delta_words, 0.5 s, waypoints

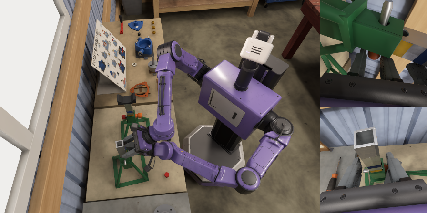R -174 853 350, -81 55 -18, -22 0 98, 54. L -191 928 397, -96 21 21, -22 -98 -4, 31. Base. Camera 1114, -2 83 55, 100 3 0

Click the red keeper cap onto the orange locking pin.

R right 17 up 92 away 18 tipnear 1 ccw 1 tipright 1 L right 56 up 11 near 12 tipnear 3 ccw 1 tipright 1 B500500500
